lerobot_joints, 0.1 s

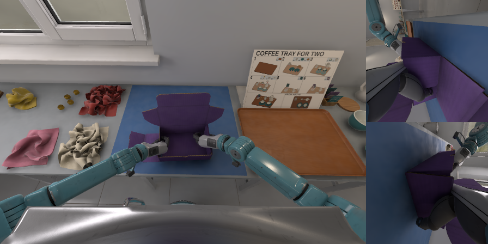R joints 13 30 -44 96 32 -28 -68, 450 -108 802, 72 -5 -69, 1 100 -5, 40, tips 15 20 124, 21 74 125, 4 74 125. L joints 15 37 -57 101 2 -19 -32, 424 103 807, 77 3 -64, -4 100 0, 0, tips 13 -40 123, 21 -52 125, 2 -52 124. Torso joints 383. Base. Head 0 56. Camera 112 0 1427, 56 0 -83, 0 -100 0
{"right_j1.pos": 13.1, "right_j2.pos": 29.8, "right_j3.pos": -44.3, "right_j4.pos": 96.3, "right_j5.pos": 32.0, "right_j6.pos": -28.1, "right_j7.pos": -67.8, "right_grip.pos": 41, "right_thumb_x.pos": 14.6, "right_thumb_y.pos": 19.6, "right_thumb_z.pos": 124.3, "right_index_x.pos": 21.1, "right_index_y.pos": 74.4, "right_index_z.pos": 125.1, "right_middle_x.pos": 3.9, "right_middle_y.pos": 74.1, "right_middle_z.pos": 125.4, "left_j1.pos": 14.7, "left_j2.pos": 37.0, "left_j3.pos": -56.7, "left_j4.pos": 100.5, "left_j5.pos": 2.2, "left_j6.pos": -18.6, "left_j7.pos": -32.1, "left_grip.pos": 0, "left_thumb_x.pos": 12.5, "left_thumb_y.pos": -40.1, "left_thumb_z.pos": 123.1, "left_index_x.pos": 21.2, "left_index_y.pos": -51.7, "left_index_z.pos": 124.8, "left_middle_x.pos": 1.9, "left_middle_y.pos": -51.8, "left_middle_z.pos": 124.3, "t1.pos": 382.8, "forward.pos": 0.0, "left.pos": 0.0, "turn_left.pos": 0.0, "pan.pos": 0.0, "tilt.pos": 56.2}

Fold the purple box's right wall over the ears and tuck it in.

{"right_j1.pos": 13.4, "right_j2.pos": 31.2, "right_j3.pos": -45.6, "right_j4.pos": 96.0, "right_j5.pos": 33.4, "right_j6.pos": -25.0, "right_j7.pos": -69.0, "right_grip.pos": 41, "right_thumb_x.pos": 14.5, "right_thumb_y.pos": 20.4, "right_thumb_z.pos": 124.3, "right_index_x.pos": 21.0, "right_index_y.pos": 74.7, "right_index_z.pos": 125.1, "right_middle_x.pos": 3.9, "right_middle_y.pos": 74.2, "right_middle_z.pos": 125.4, "left_j1.pos": 13.6, "left_j2.pos": 36.4, "left_j3.pos": -56.0, "left_j4.pos": 98.3, "left_j5.pos": 0.9, "left_j6.pos": -16.8, "left_j7.pos": -32.3, "left_grip.pos": 0, "left_thumb_x.pos": 19.2, "left_thumb_y.pos": -70.1, "left_thumb_z.pos": 108.1, "left_index_x.pos": 18.8, "left_index_y.pos": -32.0, "left_index_z.pos": 113.9, "left_middle_x.pos": 4.5, "left_middle_y.pos": -41.4, "left_middle_z.pos": 118.9, "t1.pos": 381.8, "forward.pos": 0.1, "left.pos": -0.2, "turn_left.pos": 0.0, "pan.pos": 0.0, "tilt.pos": 56.2}
